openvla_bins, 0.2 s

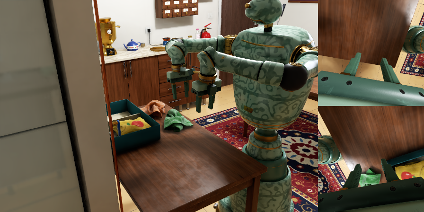R 105 -50 1328, 9 95 29, -93 19 -32, 50. L 187 7 1134, 0 87 49, 89 -22 40, 51. Base. Camera 1520, -5 -92 -38

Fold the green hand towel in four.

139 134 156 134 152 137 117 128 128 128 128 128 128 117 128 128 128
